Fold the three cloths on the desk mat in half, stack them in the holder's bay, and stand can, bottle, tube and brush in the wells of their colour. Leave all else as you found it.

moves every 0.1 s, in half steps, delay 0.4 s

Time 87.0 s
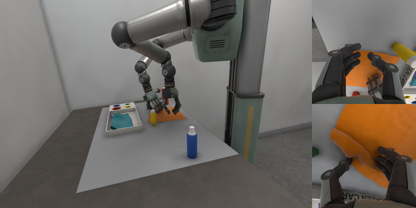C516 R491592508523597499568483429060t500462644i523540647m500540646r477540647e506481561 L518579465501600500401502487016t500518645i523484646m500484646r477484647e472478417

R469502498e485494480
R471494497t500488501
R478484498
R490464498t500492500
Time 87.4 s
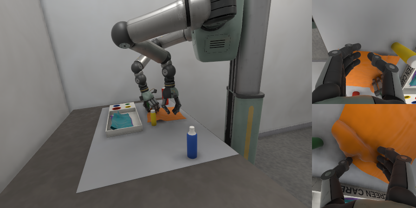C516 R485592508523597499568483429061t500461645i523540647m500540646r477540647e504481558 L518579465501600500401501487016t500518645i523484646m500484646r477484647e472478417

R499446498t500502499
R504448498t500506499
R504460498t500507499
R502478499
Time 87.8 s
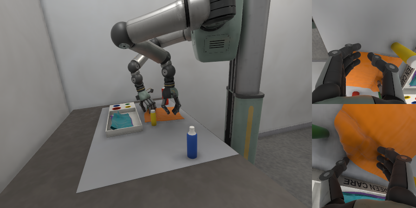C516 R480588508523597498569482429071t500451646i523540647m500540646r477540647e502478556 L517579465502600500401502487016t500518645i523484646m500484646r477484647e472478417

Rt500503500
hold
hold
R507498501500496500500t500499500i500502500m500502500r500502500 L494498516500502500500t500502500i500498500m500498500r500498500
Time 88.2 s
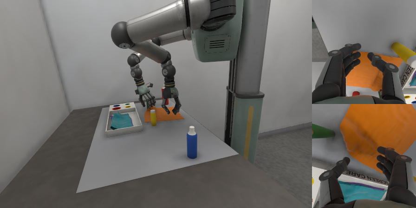C516 R480580508523597498569482429066t500456645i523540647m500540646r477540647e503473559 L518579465501600500401502487016t500518645i523484646m500484646r477484647e472478417

R516498506497488503500t500495500i500505500m500505500r500505500 L483498533500504500500t500505500i500495500m500494500r500494500
R526498515496480506500m500505500 L472500553500506500500t500509500i500491500m500491500r500491500
R533498521495472509500t500496500 L468500563500506500500t500511500i500489500m500489500r500489500
R535498522495468509500 L471498555500506500500t500512500i500488500m500488500r500488500
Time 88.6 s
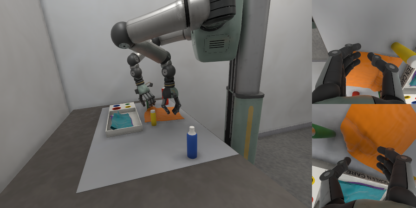C516 R480580508523597498569482430065t500457645i523540647m500540646r477540647e503473559 L517579467502600500401502487016t500518645i523484646m500484646r477484647e472477418

R538498523495466509500 L479498537t500513500i500488500m500488500r500488500
R538498523495466509500 L490498517t500513500i500488500m500488500r500488500
R535498522496468510500 Lt500513500i500488500m500488500r500488500
R537498521498466510500e527488528 Lt500513500i500488500m500488500r500488500
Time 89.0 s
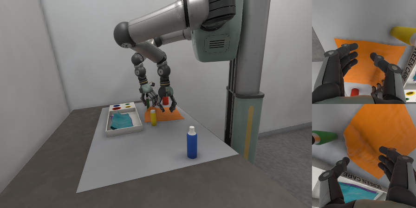C516 R486580512518598499582484446074t500453645i523545647m500545646r477545647e508471566 L510579479502600500400502492037t500528645i523473646m500473646r477473647e474476424

R537498521497466508500
R535498522499466507500
R536498524499466509500
R535498522499468509500
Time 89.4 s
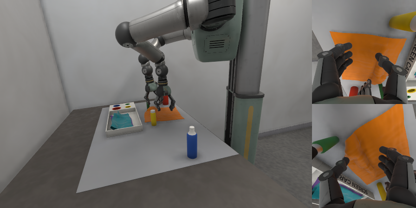C516 R494580518511599499595489469074t500453645i523545647m500545646r477545647e515469573 L509579481502600500400502492064t500541645i523460647m500459646r477460647e474476425

R534498520499472507500
R528498514500478504500
R516498508500484504500
R508498503
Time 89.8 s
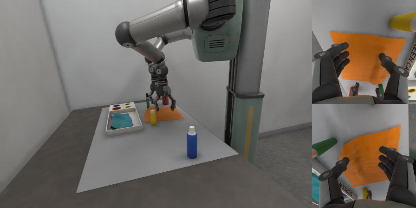C516 R502579523505600500600495495074t500453645i523545647m500545646r477545647e522468580 L509579481502600500400502492074t500547645i523455646m500455646r477455647e474476425

L499500498
hold
hold
R500516496t500502500i500498500m500498500r500498500 L503514497501502502500t500499500i500502500m500502500r500502500
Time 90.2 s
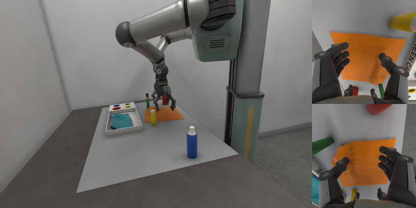C516 R506579526501600500600499507074t500453645i523545647m500545646r477545647e527468583 L509579481502600500400502492074t500547645i523455646m500455646r477455647e474476425

R501534493t500503500i500499500 L503532497t500498500i500501500m500501500r500501500
R501544491500502500500t500507500i500497500m500497500r500497500 L503544497500502500500t500495500i500503500m500503500r500503500
R499546492501502502500t500501500i500499500m500499500r500499500e483524485 L504546498500502500500t500498500i500501500m500501500r500501500
R500536494 L502536499501502502500t500497500i500502500m500502500r500502500
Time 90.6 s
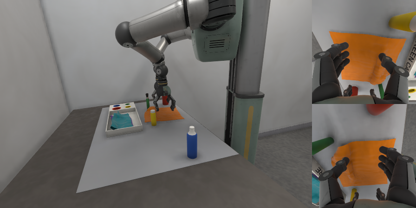C516 R506581525502600500600498507074t500453645i523545647m500545646r477545647e527469583 L509580481501600500400501493074t500547645i523455646m500455646r477455647e474477425

R500524496 L501526497t500500499i500501500m500501500r500501500
R503520497t500499500 L503520497
R503518497e505520502 L504516498t500501500
L502508499
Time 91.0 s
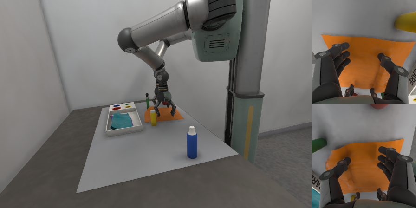C516 R505590524501600500600499506069t500456645i523543647m500543646r477543647e523474580 L509590481501600500400501494070t500544645i523457646m500457646r477457647e476483426

hold
L499502498i500499500r500499500
hold
Rt500502500i500498500m500498500r500498500 Lt500498500i500502500m500502500r500502500
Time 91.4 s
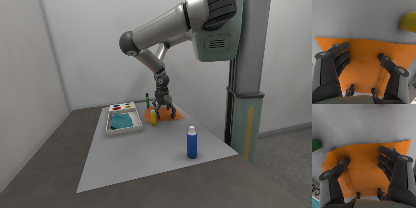C516 R505593524501600500600499506069t500456645i523543647m500543646r477543647e524477580 L509593481501600500400501495069t500545645i523458646m500457646r477458646e477485426

R501504497t500503500 Lt500497500
Rt500509500i500495500m500495500r500495500 L501504497t500491499i500505500m500505500r500505500
Rt500515499i500492500m500493500r500492500 Lt500485499i500508500m500508500r500508500
R501504497499500498500t500516498m500492499 Lt500484498i500509500r500509500
Rt500516498i500491499m500492499r500491499 L499504498t500485498i500510499m500509499r500510499
Rt500515498i500490499m500492499r500491499 L499504498499500498500t500487498i500511499m500509499r500510499
Rt500513498i500489499m500493500r500491499 Lt500489498i500511499m500509499r500511499
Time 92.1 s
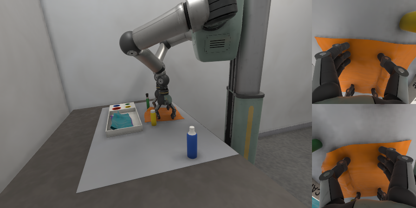C516 R505593524501600501600499506065t500458645i523542647m500540647r477542647e524477580 L509593481501600500400501495063t500541645i523458646m500460646r477458646e477485426

Rt500512498i500490499m500493500r500492499 Lt500490498i500510499m500508499r500511499
R504504500501500497500t500512498i500490500m500494500r500493500 Lt500491499i500508500m500507500r500510500
Rt500510498i500489499m500494499r500494499 L501502497500500500500t500493499i500507500m500506500r500510500
Rt500508498i500490499m500494499r500494499 Lt500495500i500506500m500505500r500510500
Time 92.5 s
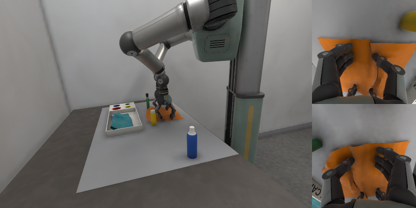C516 R505594524501600500600499506044t500470644i523535646m500531646r477532646e524477580 L509593481502600500400502495041t500528643i523468646m500469646r477467646e477485426

R497502499500500500500t500506499i500490499m500493499r500494499 Lt500496500i500506500m500505500r500510499
Rt500505500i500489499r500495500 L495504498500498500500
R496502500500500500500t500504500m500496500r500496500 Lt500497500i500504500m500503500r500510499
Rt500504500i500488499m500496500r500496500 Lt500497500i500504500m500503500r500510499
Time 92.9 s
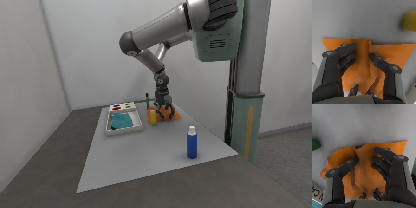C516 R506594524503600501600497505027t500481642i523530646m500525645r477525645e523478579 L510593481503600500400503495025t500519642i523476646m500477645r477470646e476485426

Rt500504499i500488499m500496500r500496500 L497502497498500501500t500496500m500503500r500509499
R497500499498500501500t500504499m500496500r500496500 L497502497500500500500t500494499i500507499m500505500r500508499
Rt500504499i500488499m500496500 L497502497500500500500t500494498i500508498m500505499r500507499
R497502499500498500500t500504500i500490499r500497500 L498502496500500500500t500494498i500509498m500505499r500505499
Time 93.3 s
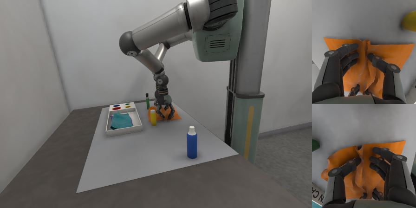C516 R506594524504600501600496505017t500485641i523528646m500520645r477520645e523478579 L510593481504600501400504495018t500517642i523478646m500481645r477477646e476486425

R497502497500498500500t500504500i500490499m500497500r500497500 L498502496t500495498i500509498m500504499r500504499
R495502498499500498500i500489499m500497500r500497500 L498502496501500497500t500496499i500506499r500504499
Rt500503500i500488498m500497500r500497500 Lt500496500m500503500
R495502498500500500500t500503500i500488498m500497500r500497500 L499500498501500497500t500497500i500503500m500503500r500504500
